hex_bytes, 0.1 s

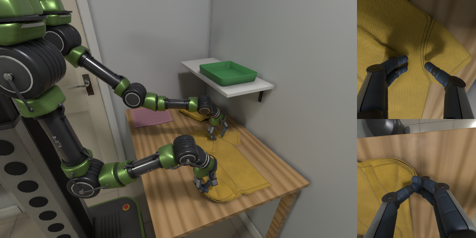R 84 614 482, 4 100 2, -93 4 -36, 0, tips 0 1 142, 12 -1 145, -12 -1 145. L 206 647 860, 11 99 4, 94 -12 32, 34, tips 0 26 146, 12 -26 147, -12 -25 147. Base. Camera 1457, -2 52 85, 100 3 0

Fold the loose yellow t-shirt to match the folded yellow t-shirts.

81D7DA8367C77FE801FFF800800800800800800800800800800800800800800800BA3800800800800800800800800800800800800
